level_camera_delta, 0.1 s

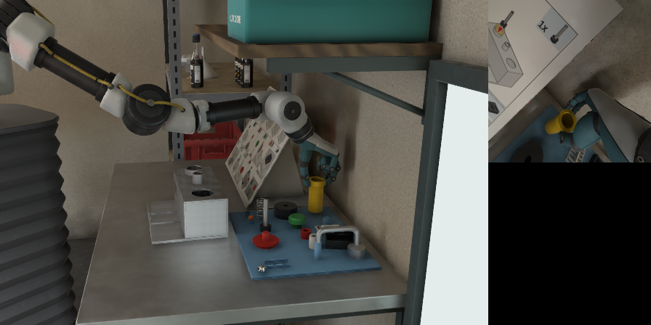R 185 419 1230, 0 100 0, 91 0 41, 38, tips 15 19 124, 24 73 126, 7 71 125, -10 41 57, -21 40 52. Base. Camera 517, 0 29 96, 100 0 0

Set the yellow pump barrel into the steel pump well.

R486474489500506500485t501517497i499490498m500492498r499501499l500501499 B500500500
